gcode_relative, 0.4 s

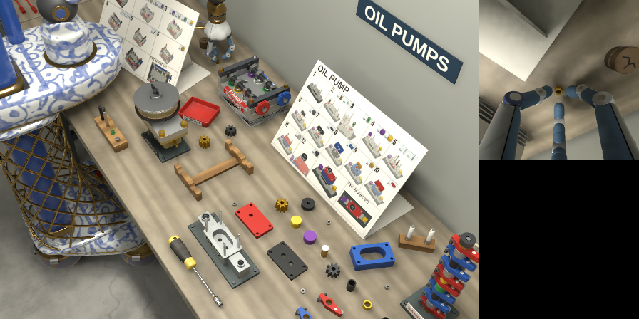R 541 -71 32, -1 0 -100, 91 41 -1, 27, tips 0 -21 147, 18 11 146, -19 11 147. Base. Camera -246 -1434 1236, 36 56 -74, 84 -54 1

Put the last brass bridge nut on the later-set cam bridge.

G91 G1 X0.5 Y0.0 Z-17.3 A0.0 B0.0 C0.0 S26.2
